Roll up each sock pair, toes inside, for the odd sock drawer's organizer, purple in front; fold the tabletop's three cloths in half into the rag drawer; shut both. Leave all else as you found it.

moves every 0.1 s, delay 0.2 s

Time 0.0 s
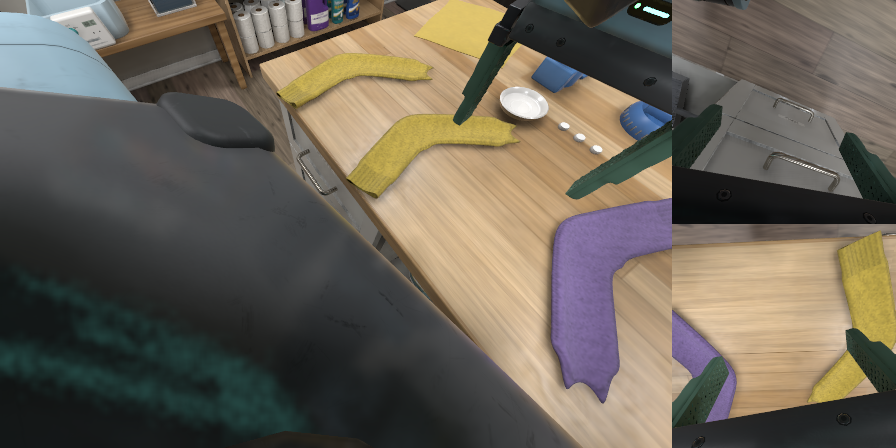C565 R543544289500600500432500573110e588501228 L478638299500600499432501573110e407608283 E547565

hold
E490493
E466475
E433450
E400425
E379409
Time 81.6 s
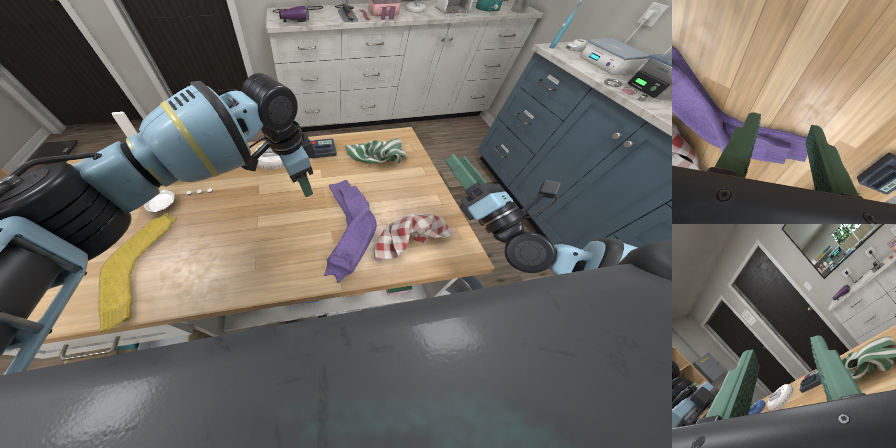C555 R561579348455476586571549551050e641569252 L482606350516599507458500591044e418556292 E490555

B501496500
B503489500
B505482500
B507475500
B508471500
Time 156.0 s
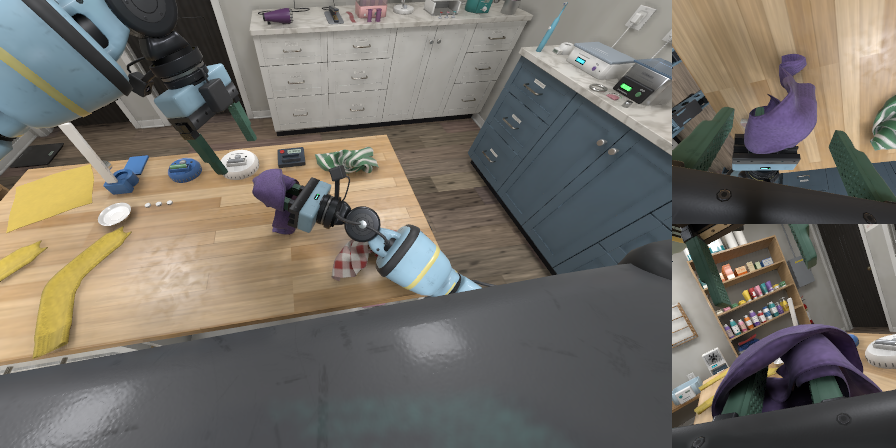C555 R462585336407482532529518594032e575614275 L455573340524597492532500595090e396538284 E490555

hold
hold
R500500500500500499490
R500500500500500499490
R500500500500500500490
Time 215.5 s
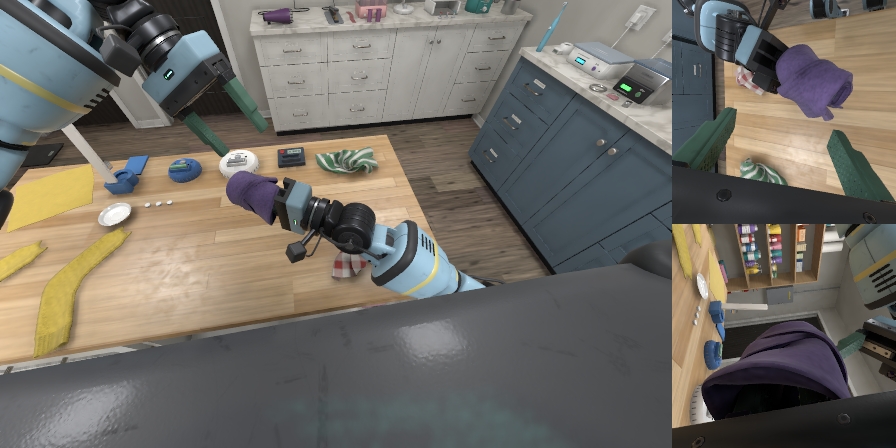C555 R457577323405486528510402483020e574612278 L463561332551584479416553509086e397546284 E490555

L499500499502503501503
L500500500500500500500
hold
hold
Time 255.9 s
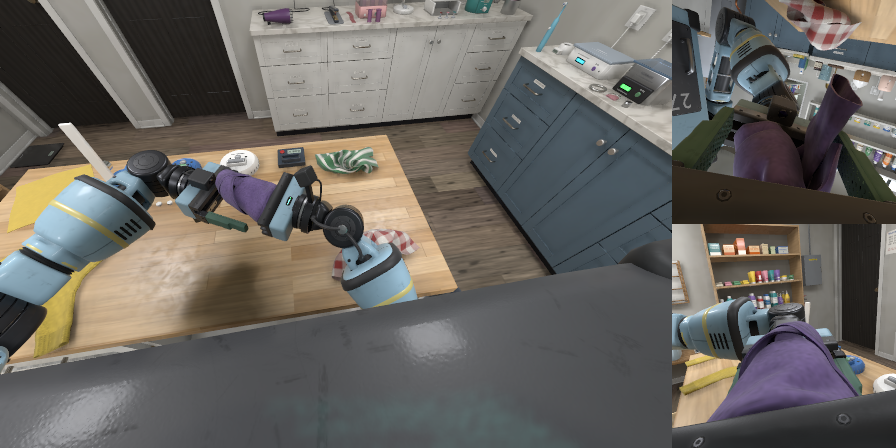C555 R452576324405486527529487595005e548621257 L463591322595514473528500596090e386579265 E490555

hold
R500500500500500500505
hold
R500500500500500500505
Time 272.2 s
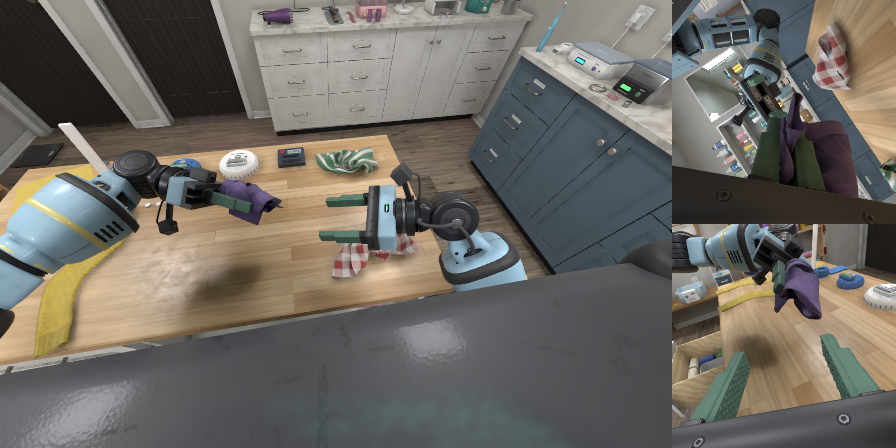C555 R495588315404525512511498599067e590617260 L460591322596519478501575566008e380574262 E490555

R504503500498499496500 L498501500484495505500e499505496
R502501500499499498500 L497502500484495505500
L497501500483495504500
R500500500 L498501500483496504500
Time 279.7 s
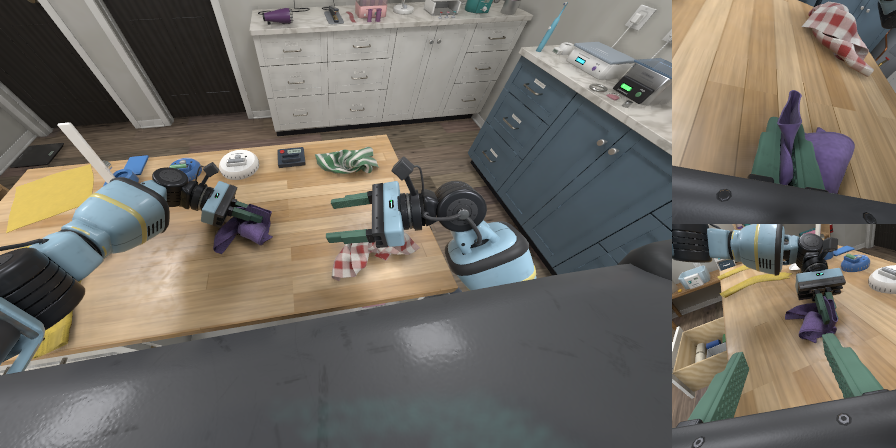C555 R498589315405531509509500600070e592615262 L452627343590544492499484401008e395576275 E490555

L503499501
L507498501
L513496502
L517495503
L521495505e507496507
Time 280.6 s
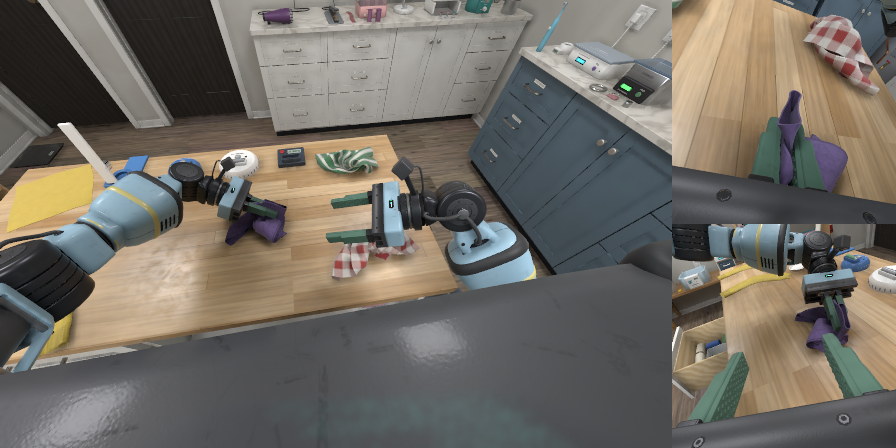C555 R497589315405531509509500600070e592615262 L464624345589544492499484401008e400575278 E490555

L524501506
L524501506
L523501505
L520503504
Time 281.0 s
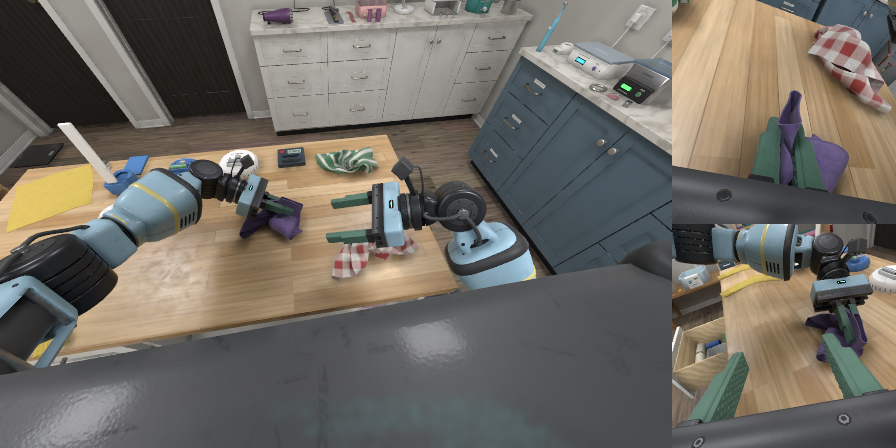C555 R498589315405531509509500600070e592615262 L475625348590544492499484401008e407576281 E490555

L515505504
L510505503
L506503501
L503502500
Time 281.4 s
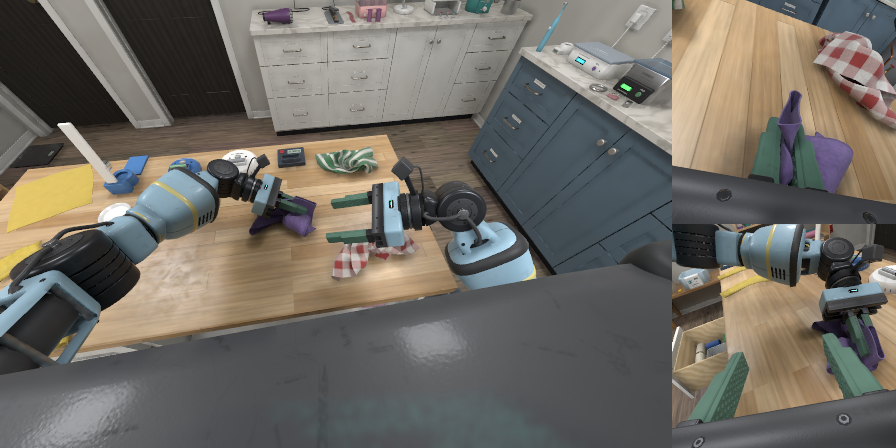C555 R498589315405531509509500600070e592615262 L482626349590544492499484401008e412577283 E490555

hold
hold
hold
L500500500500500500503
L500499501500500500517
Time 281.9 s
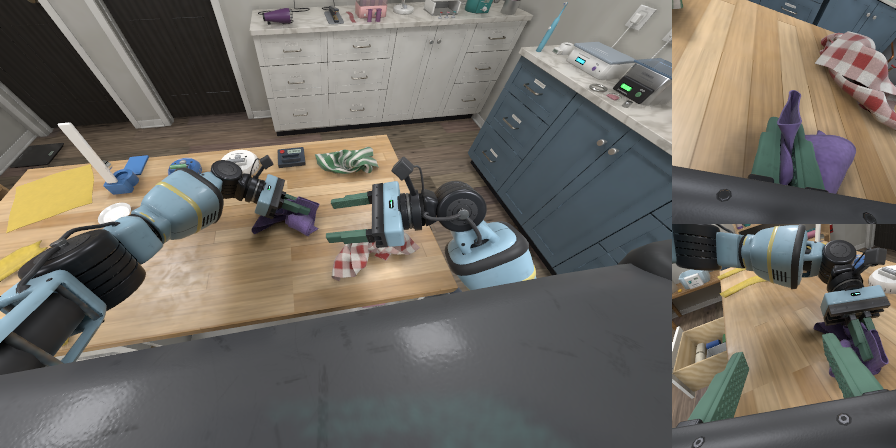C555 R498589315405531509509500600070e592615262 L483627349590544492499484401008e413578283 E490555

L500498503500500501500
L500496506500500503500
L500495508500500505500
L500493510501500505500
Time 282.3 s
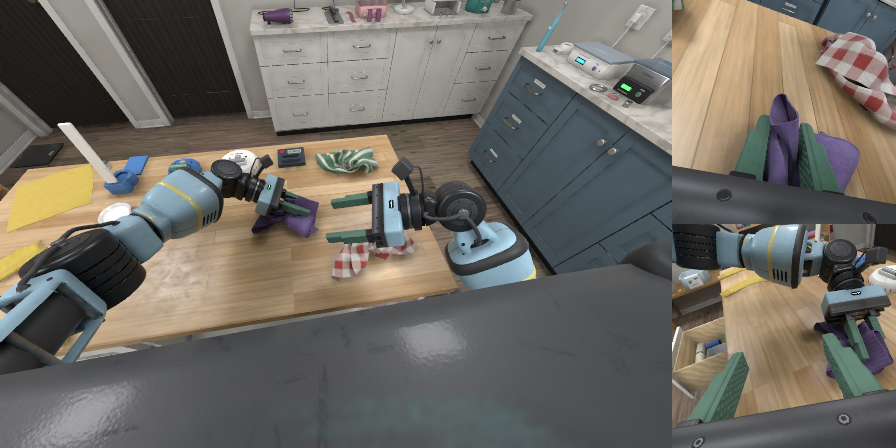C555 R498589315405531509509500600070e592615262 L483626350589544492499485401025e414577284 E490555

L500492511501500506500
L501493511501500507500
L500493510501501508500
L499494507501502510503
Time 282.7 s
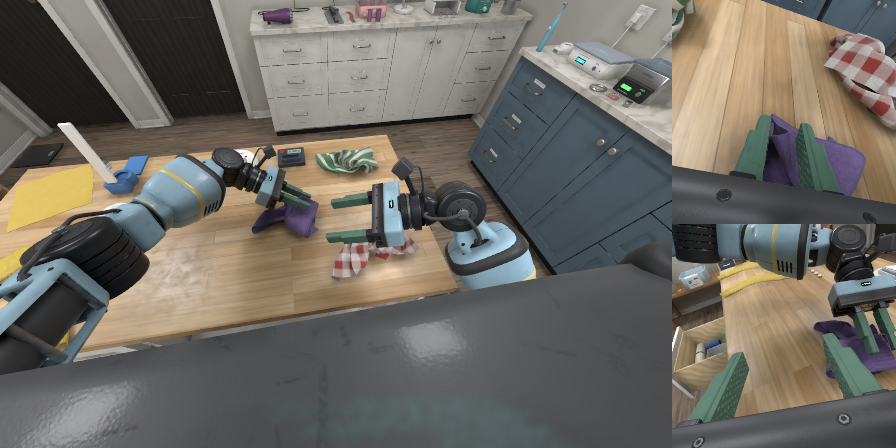C555 R498589315405531509509500600070e592615262 L483623355585552493500485401025e418572288 E490555

L498493504503502513500e499479507
L497494501503503516500e495476506
L496494500503503517500e497477506
L497495500503503516500e500479505
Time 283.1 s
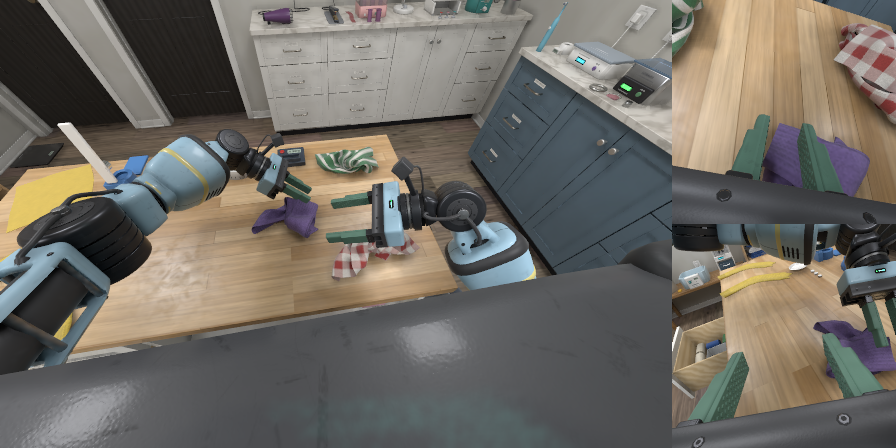C555 R497589315405531509509500600070e592615262 L482621357577564492500488401028e419566290 E490555

L497492500504503516500
L497493499503504517500
L496493500503504517500
L497493500503504516503
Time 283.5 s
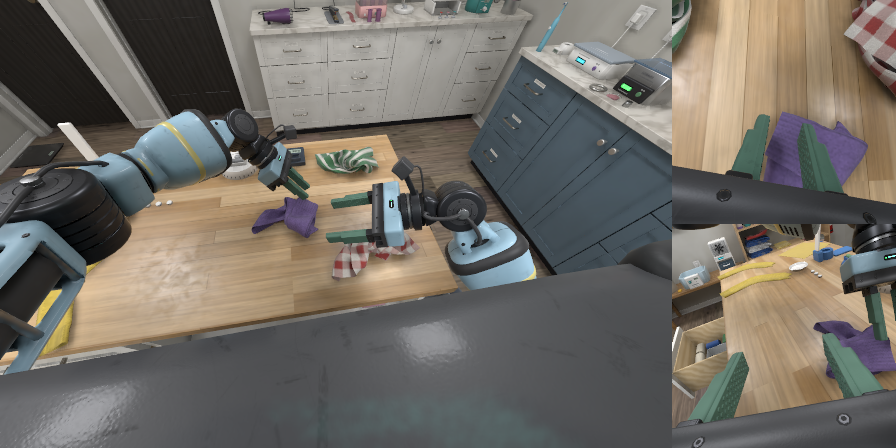C555 R498589315405531509509500600070e592615262 L481618357555583493497493400028e419554293 E490555

L496493500504503516500
L496492500504503517500
L496492500503503517500
L496492500503504517500
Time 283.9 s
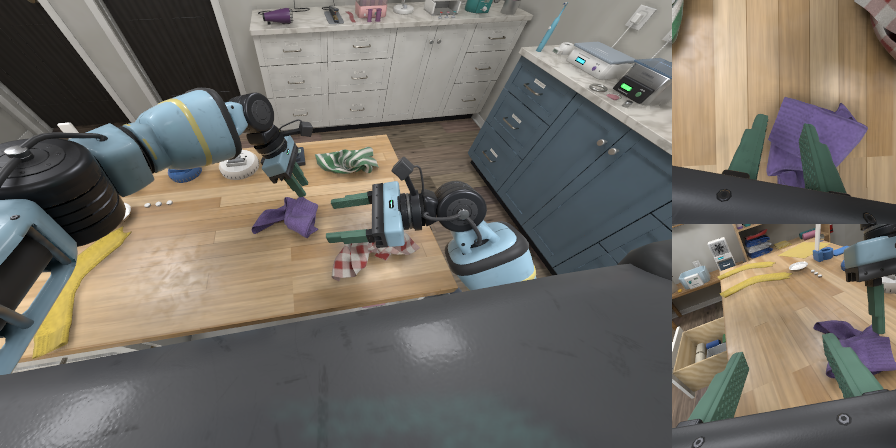C555 R498589315405531509509500600070e592615262 L479615357533594495493497400031e423545295 E490555

L496492500503504516500
L497492500503503514500
L497494501502502510500
L498497500501501507500
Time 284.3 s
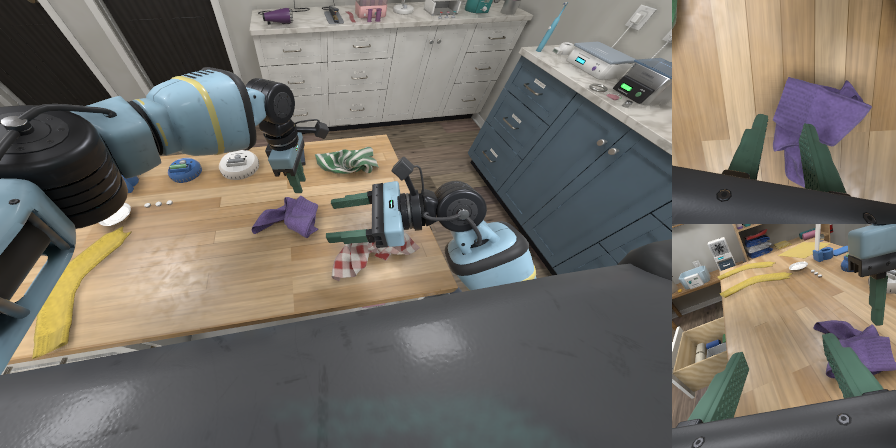C555 R497589315405531509509500600070e592615262 L477612357511599498488499401031e429540296 E490555

L499499500
hold
L500500500500500501500
hold
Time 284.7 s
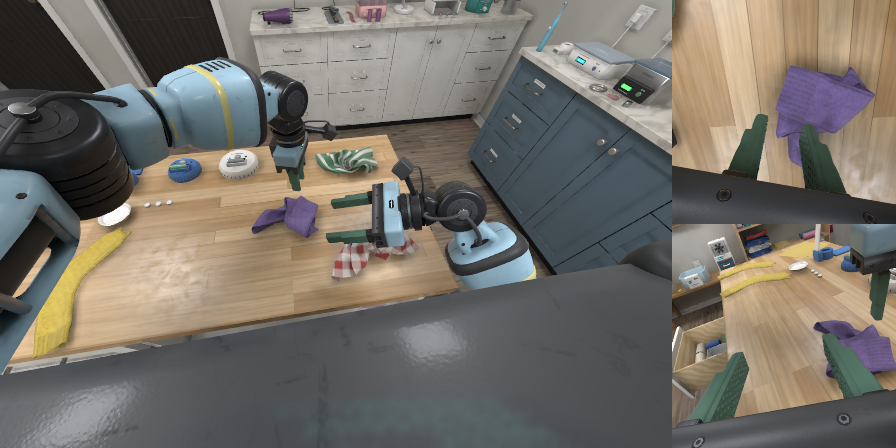C555 R498589315405531509509500600070e592615262 L477610357500600500486500401031e432538296 E490555

hold
L502506497500502500500e500498499
L504513492500503500500
L507521487500504499500
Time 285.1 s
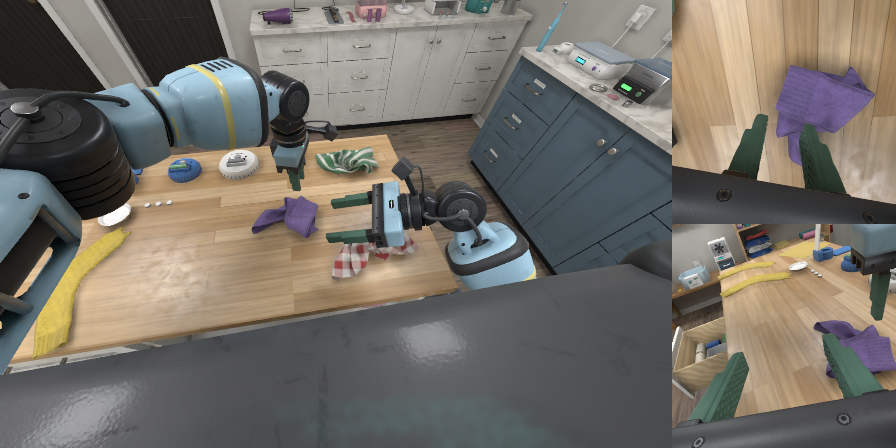C555 R498589315405531509509500600070e592615262 L477610357500600500486500401031e433538296 E490555

L507527485500504499500
L506526488500504500500
L504521493500503500500
L503517496
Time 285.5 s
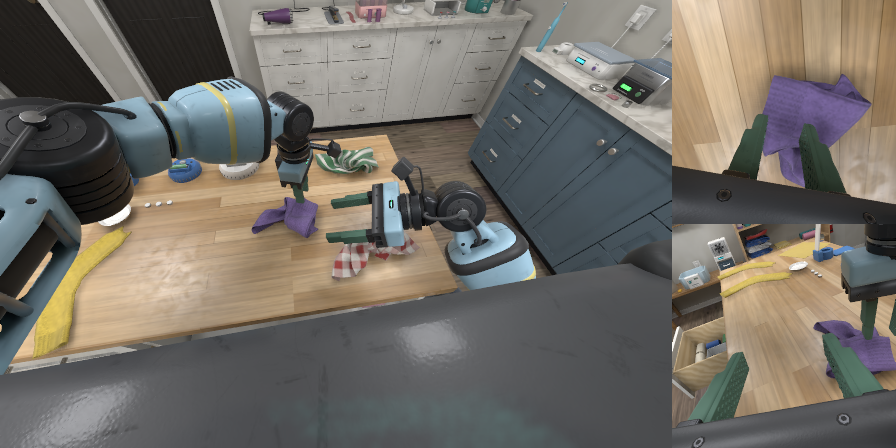C555 R498589315405531509509500600070e592615262 L479620352500600500480500402031e431542296 E490555

L501513498
L500508500
L500505501
L500503500
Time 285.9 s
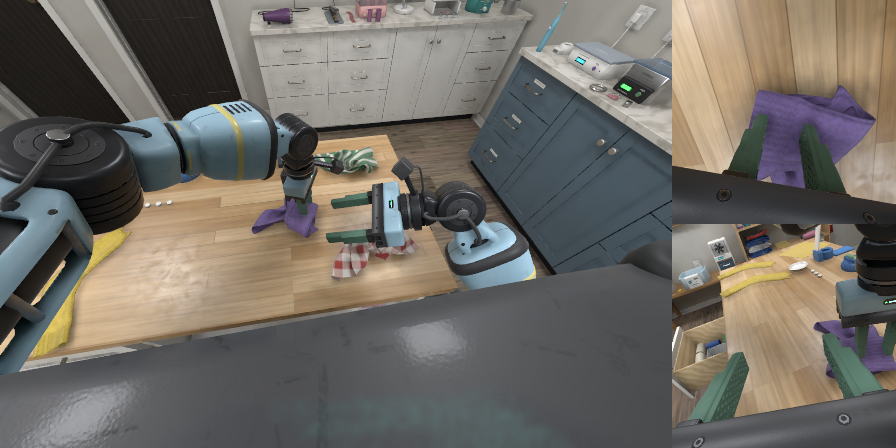C555 R498589315405531509509500600070e592615262 L480626350500600500478500402031e431545296 E490555

hold
hold
hold
L500500500500500500494
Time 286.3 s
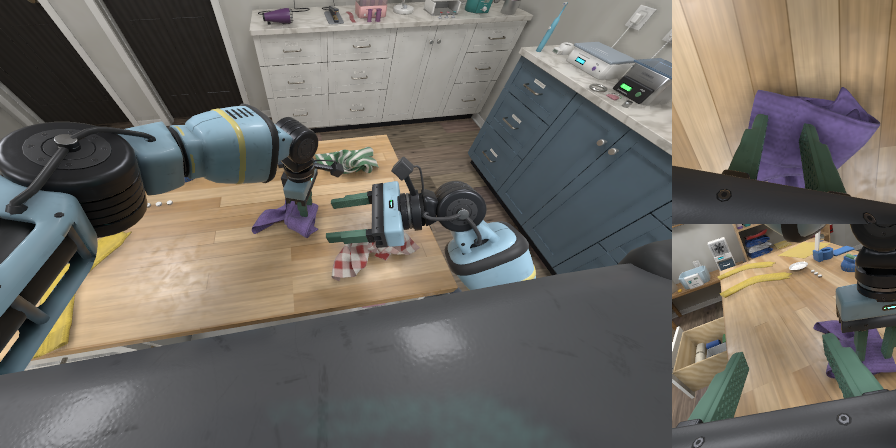C555 R498589315405531509509500600070e592615262 L480628350500600500478500402031e432546296 E490555

hold
hold
hold
L500500500500500500495
hold
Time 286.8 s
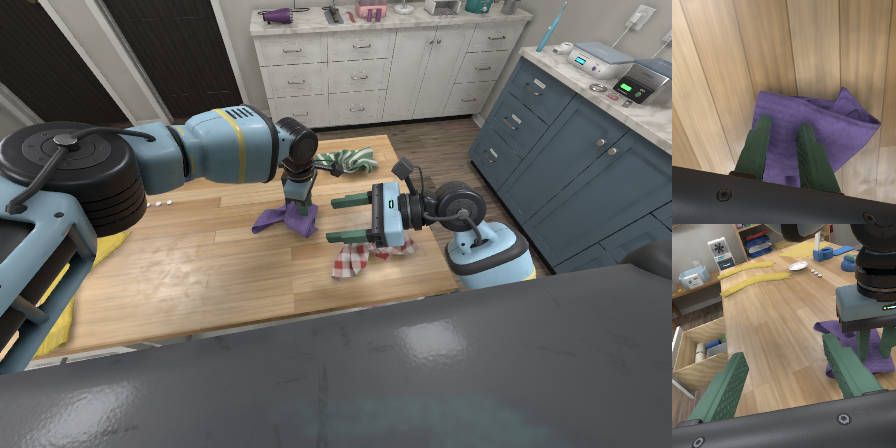C555 R498589315405531509509500600070e592615262 L480628350500600500478500402025e432546296 E490555

hold
hold
L500500500500500500494
hold
hold
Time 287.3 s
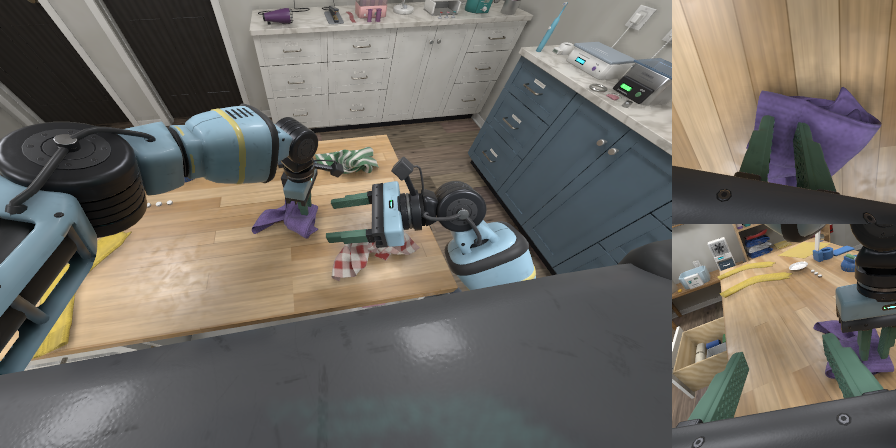C555 R498589315405531509509500600070e592615262 L480628350500600500478500402014e432546296 E490555

hold
L500500500500500500496
hold
hold
hold
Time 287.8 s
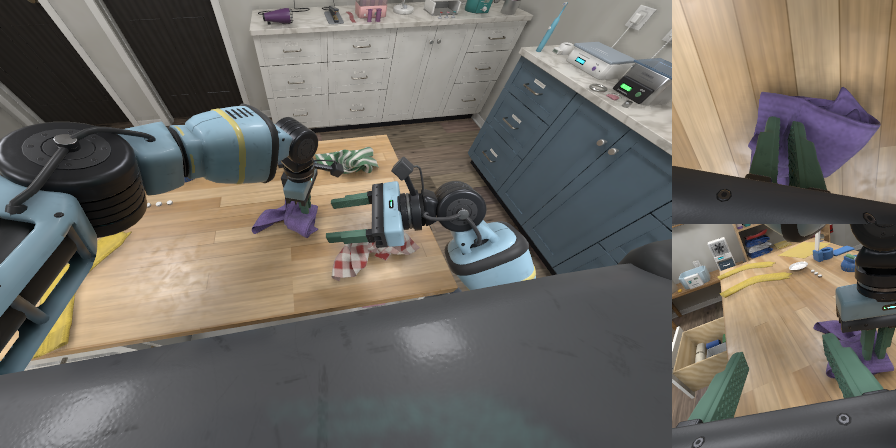C555 R498589315405531509509500600070e592615262 L480628350500600500478500402010e432546296 E490555

L500500500500500500497
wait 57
L500498500
L500495499
L500490498
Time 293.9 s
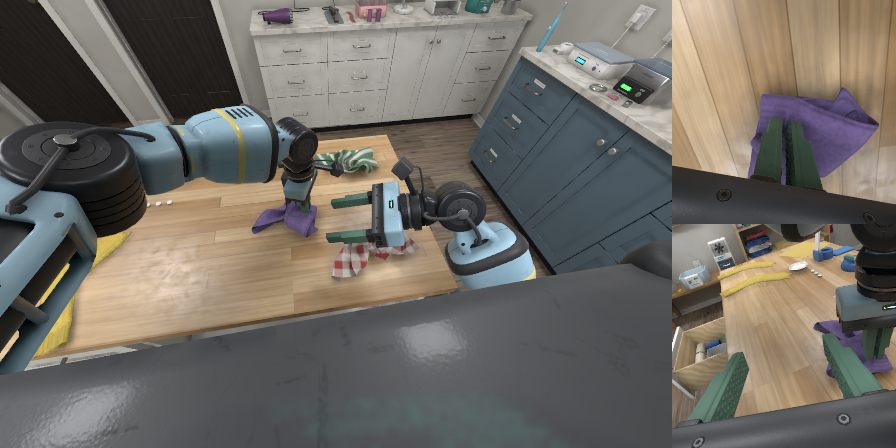C555 R498589315405531509509500600070e592615262 L480628350500600500478500402006e432546296 E490555

L499487498e497488500
L499484498
L499483497
L500484497
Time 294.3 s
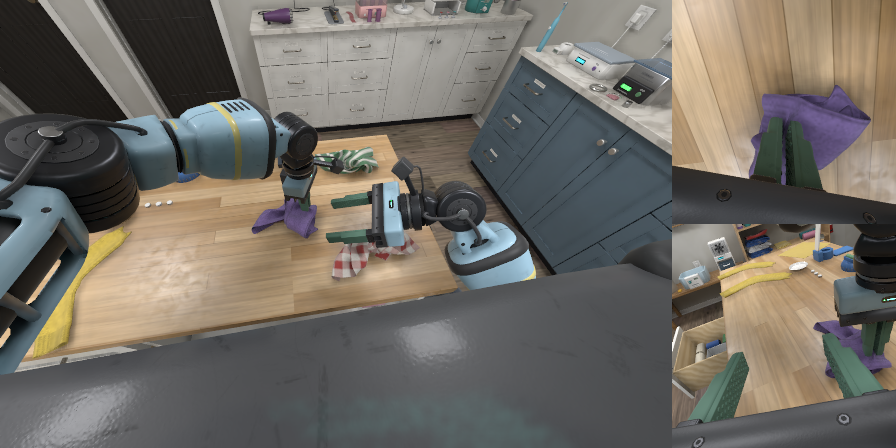C555 R498589315405531509509500600070e592615262 L480623350500600500478500402006e430541296 E490555

L500486497
L500489498
L500493499
L500497500
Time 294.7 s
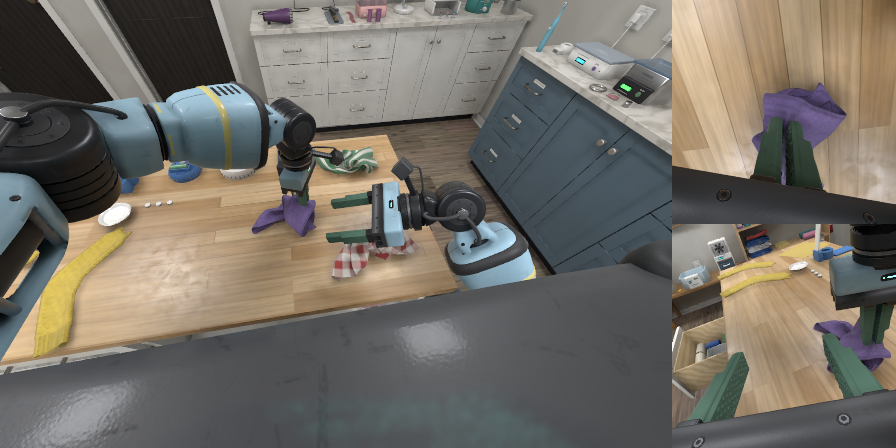C555 R498589315405531509509500600070e592615262 L480617349500600500478500402006e428538296 E490555

hold
hold
hold
hold
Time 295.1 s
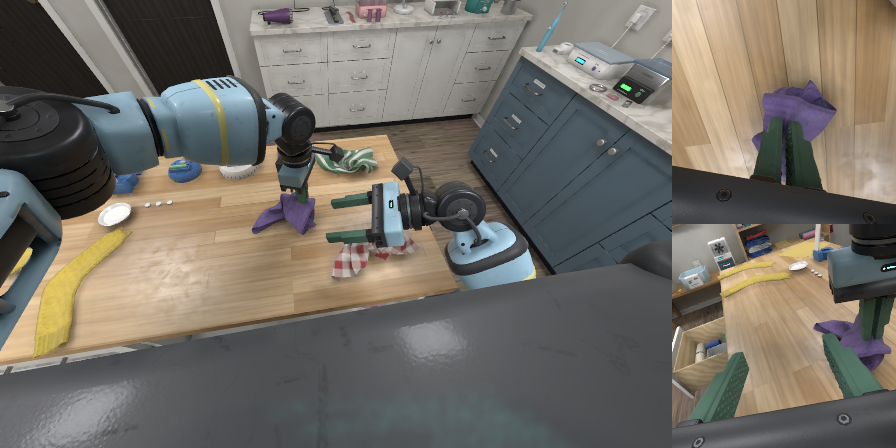C555 R497589315405531509509500600070e592615262 L480615348500600500478500402006e428537296 E490555

L499497499
L498492499
L497486498
L497482496
L497479495
L496477496e494482497
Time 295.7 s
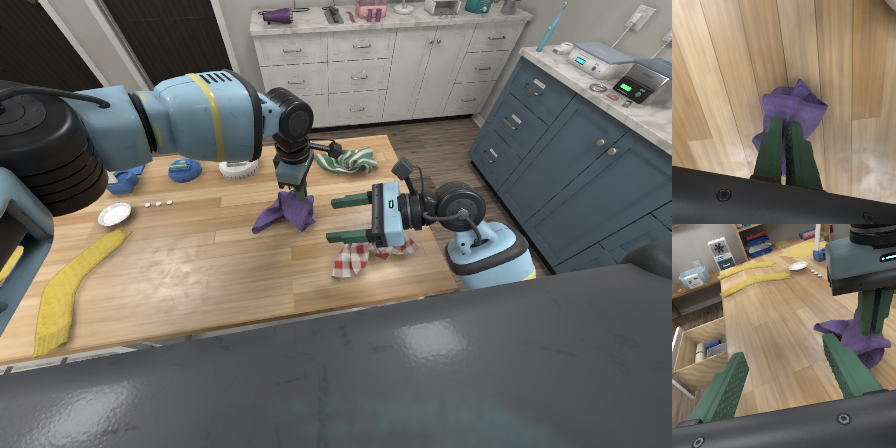C555 R498589315405531509509500600070e592615262 L479611348500600500478500402006e425534295 E490555

L496477496e494483497
L496479496
L497485497
L498491498
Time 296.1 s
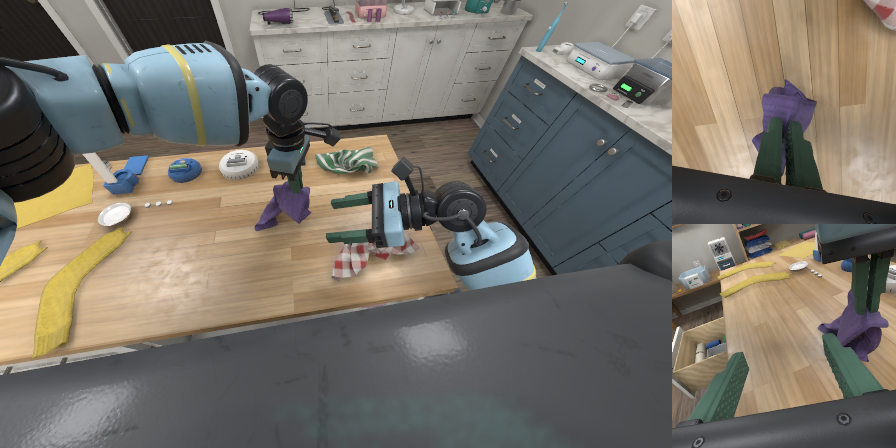C555 R498589315405531508509500600070e592615262 L477601346500600500478500402006e422527293 E490555

L499496499
hold
hold
hold
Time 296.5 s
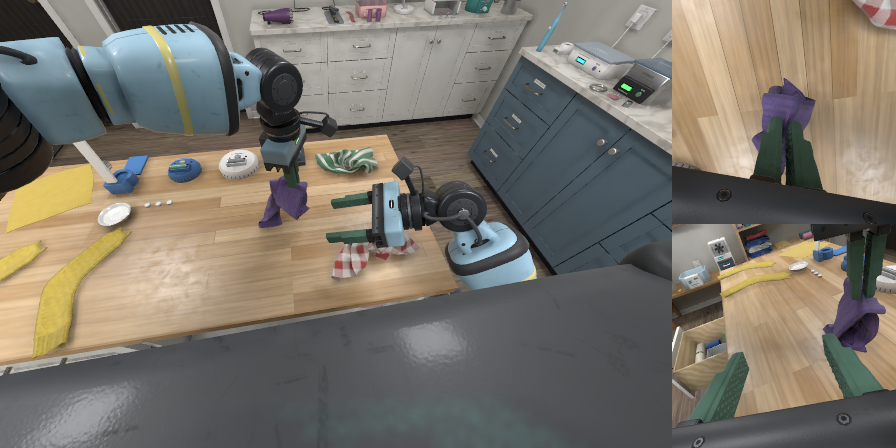C555 R498589315405531509509500600070e592615262 L477597345500600500478500402006e421526293 E490555

hold
hold
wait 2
R500501502497500500500 L500500500501500500500
R499501506494501501496 L500500500502500500500
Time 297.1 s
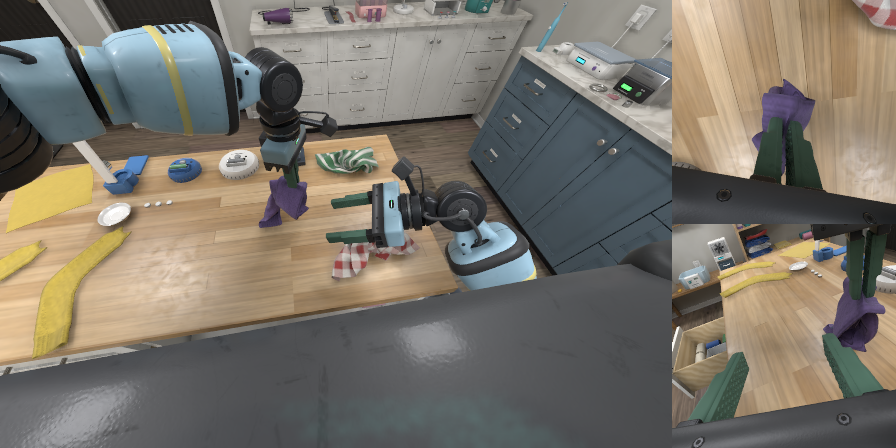C555 R498589315405531509509500600070e592615262 L477597345500600500478500402006e421526293 E490555

R498501511490502502500 L500500501503500499500
R498502515486502502496 L500500500505500499500
R498503517483502503500 L500500500506500499500
R497503517482502503497 L500500500507500498500
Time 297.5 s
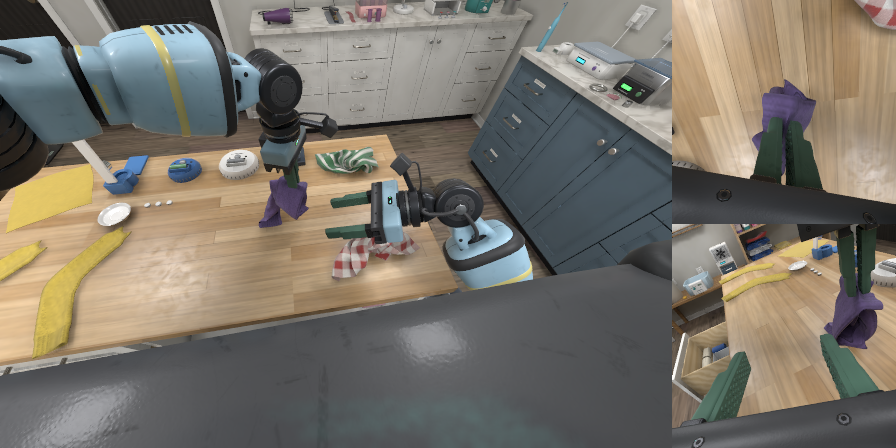C555 R497589318405530507510509599066e591615264 L477597345501600503478503402006e420525293 E490555

R497503518482503503500 L500500500509500498500
R497503518483503503496e487499509 L500500500509500498500
R497503518483503503500e487499509 L501500500509500498500
R498503519482503503496e489497511 L500500500509500498500
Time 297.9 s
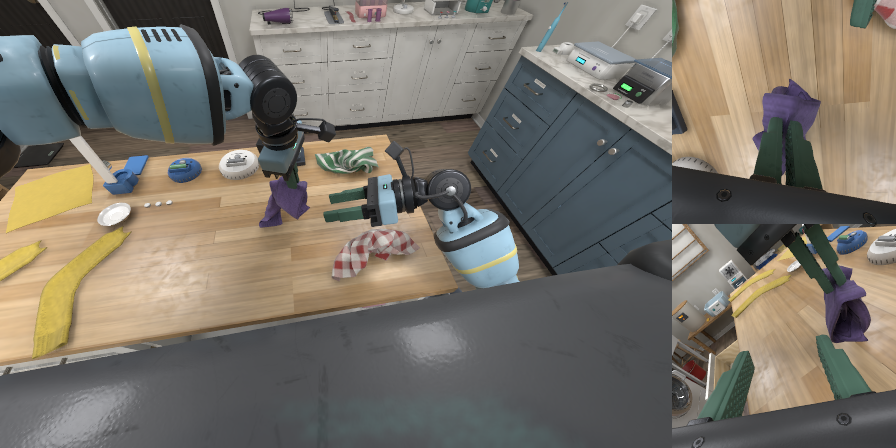C555 R496591326404527502513538592055e585614270 L477597345503599516479516404006e415523290 E490555

R498503519482502503500e490497511 L500500500510500498500
R497503518483502502497 L500499501510500497500
R497503517483503502500 L500500500509500497500
R497502518483503503496 L499500500509500498500e494494496
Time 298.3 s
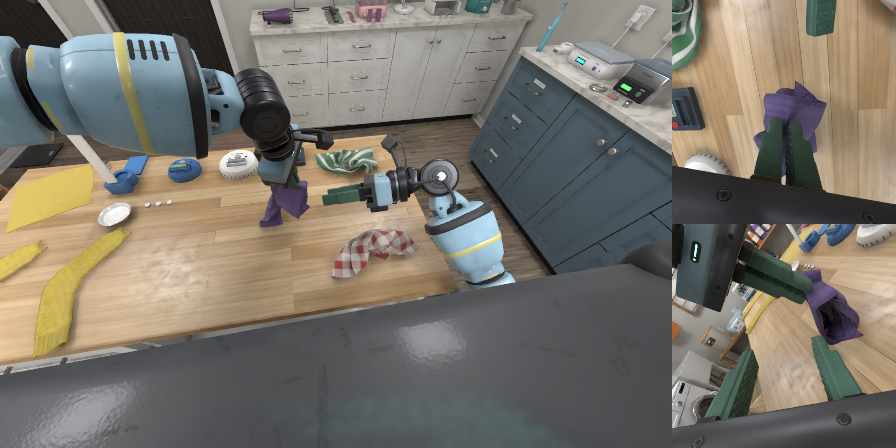C555 R495592334403523499513559579051e582614273 L477598345506596528479528406006e412521289 E490555

R498503519482503503500 L500500500509500499500
R498503519482503503497 L500499500508500499500
R497502518483503503500 L500500500506500498500
R497502516485502502500 L500499500505500498500
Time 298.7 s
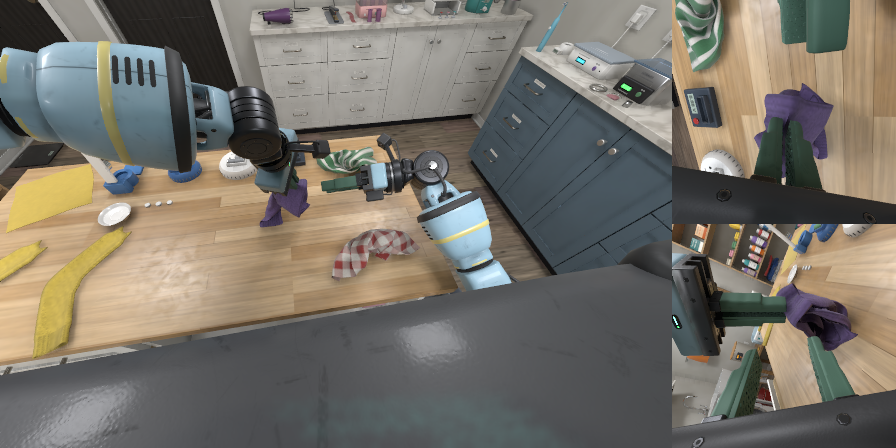C555 R494593343402518497513581557041e577611279 L477598345509590542480543412005e408519287 E490555

R498502512489502501500 L500500499504500499500
R499501508492501501500 L500500499503500500500
R500500504496501501500
hold
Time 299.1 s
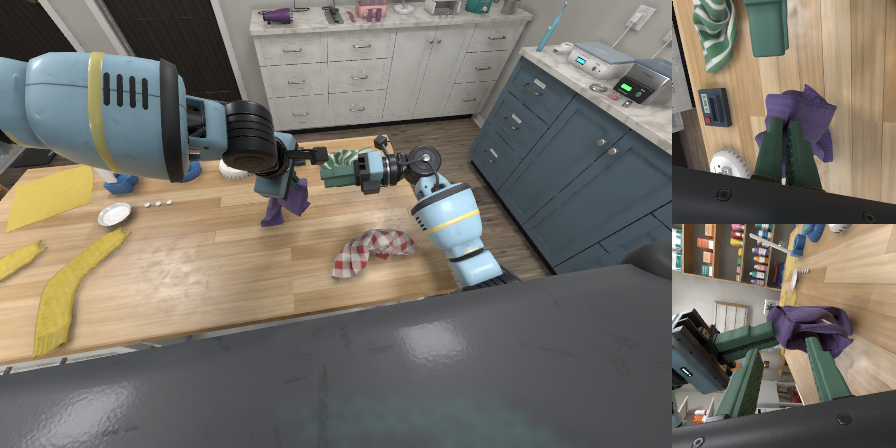C555 R493594349401515497512590541041e575610282 L477597345511587548481549415005e407519286 E490555

hold
hold
hold
R498501501498500500497
R495502501495501500491
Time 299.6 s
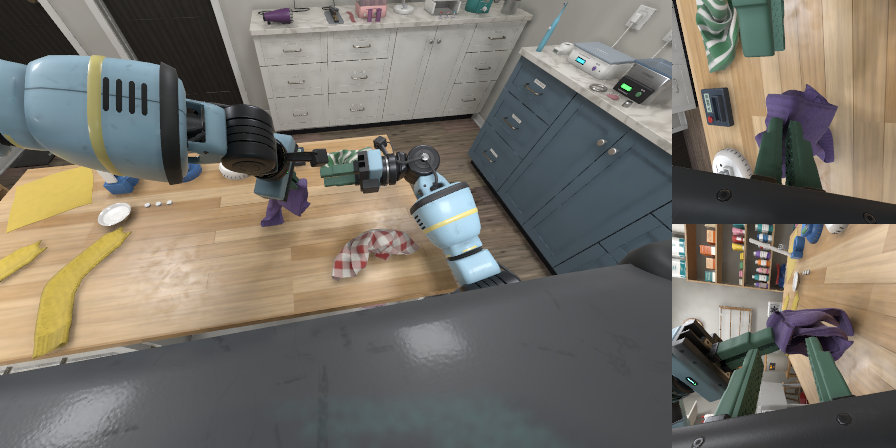C555 R493594350401514497512592538041e574609283 L477597345511587549481550416005e407519286 E490555

R492503502490501500500
R490505502487502499495
R488505502487502499500
R486505501489502500500
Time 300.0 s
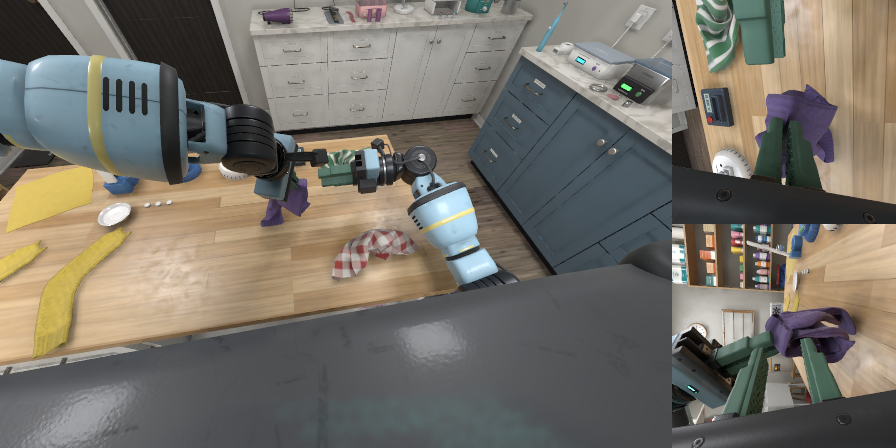C555 R491595350401514497512595530032e573609283 L477597345511587549481550415005e407519286 E490555

R486504501493501500500
R486503500496500499497e488500501
R486502500
R486502500499500500495
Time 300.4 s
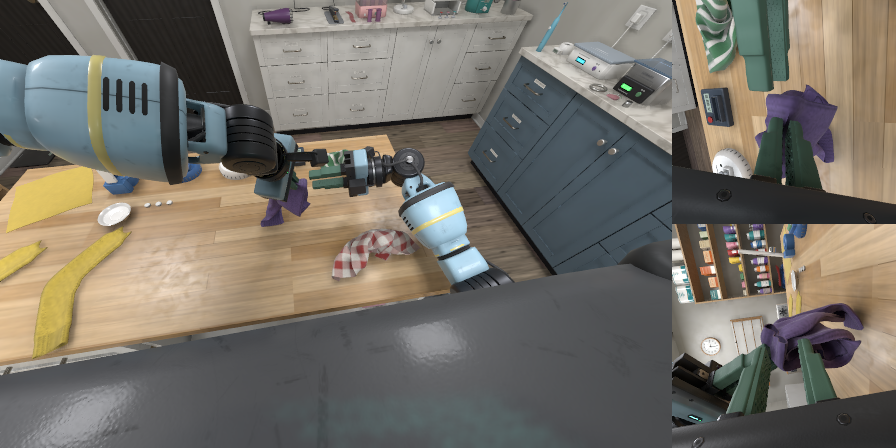C555 R485597351401514497513598514024e568609284 L477597345511587549481550415005e407519286 E490555

R489502500
R492501499
R496501499
hold
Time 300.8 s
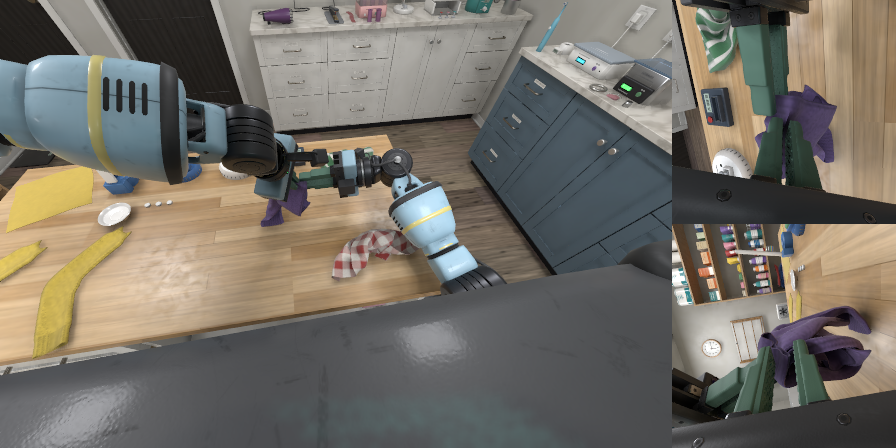C555 R479597351401514496513598512019e564609285 L477597345511587549481550415005e407519286 E490555

R500500500
R500500500500500500490
R499500500500500500490
hold
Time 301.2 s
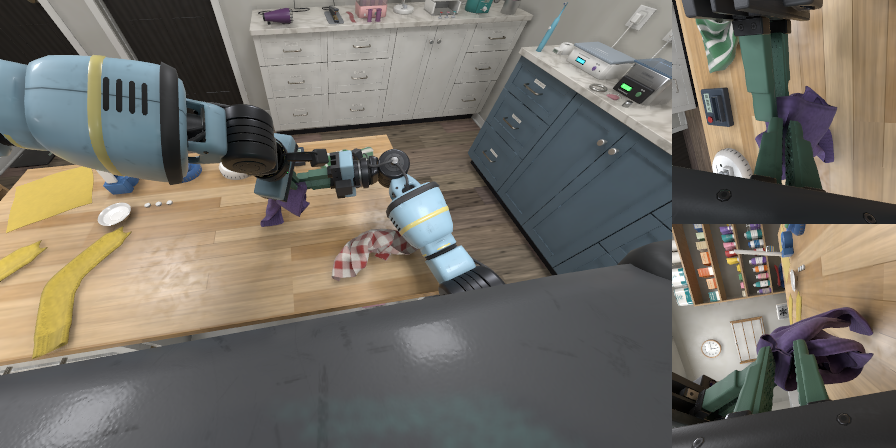C555 R478598351401514496513598512019e564609285 L477597345511587549481550415005e407519286 E490555

hold
R500500500500500500497
hold
L500500501500500500495
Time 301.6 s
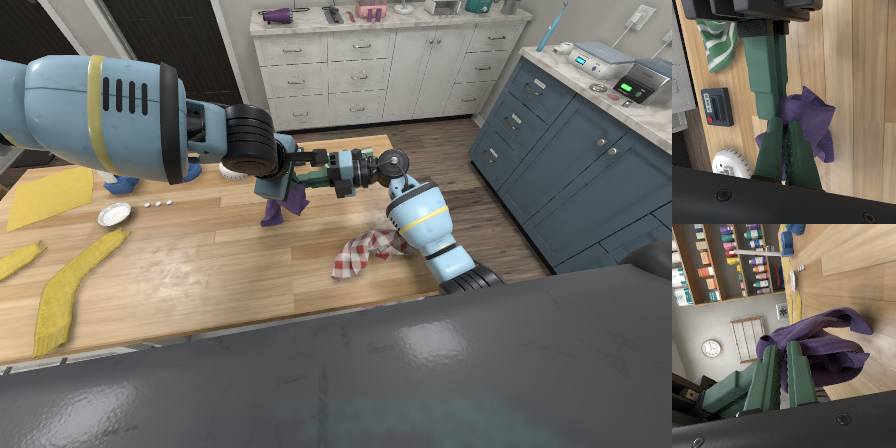C555 R478598351401514496513598512008e564609285 L477597345511587549481550415005e407519286 E490555

hold
L500500500
hold
hold
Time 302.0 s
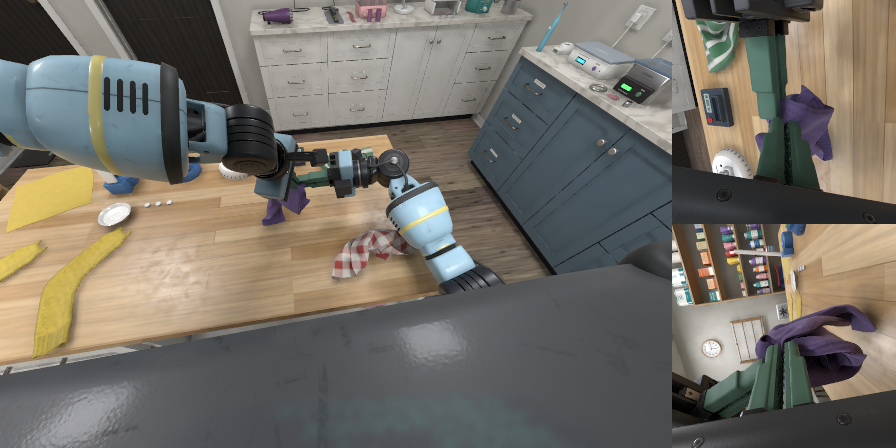C555 R478598351401514496513598512004e564609285 L477597345511587549481550415003e407519286 E490555

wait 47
R501503501 L501503501
R502507502 L502506502
R504513504 L503512504
R505517505 L504516506e502520506
